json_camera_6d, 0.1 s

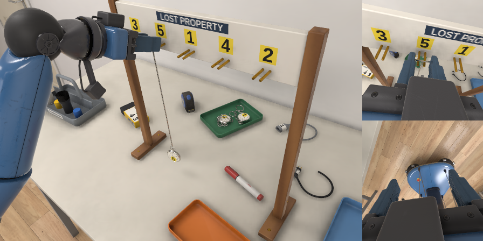R -9 414 299, 10 77 63, 5 63 -78, 94. L -67 -159 557, 62 -18 76, 76 35 -54, 28. Base. Camera 638, -10 -77 -63
{"right": {"position": [-0.009, 0.414, 0.299], "rotation": [0.994, -0.109, -0.023, 0.050, 0.626, -0.778], "gripper": 0.094}, "left": {"position": [-0.067, -0.159, 0.557], "rotation": [0.165, -0.921, -0.353, 0.765, 0.346, -0.544], "gripper": 0.028}, "base": [0.000, 0.000, 0.000]}

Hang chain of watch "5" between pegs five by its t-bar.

{"right": {"position": [-0.009, 0.414, 0.298], "rotation": [0.994, -0.110, -0.024, 0.051, 0.626, -0.778], "gripper": 0.094}, "left": {"position": [-0.062, -0.161, 0.564], "rotation": [0.164, -0.921, -0.354, 0.765, 0.346, -0.544], "gripper": 0.022}, "base": [0.000, 0.000, 0.000]}
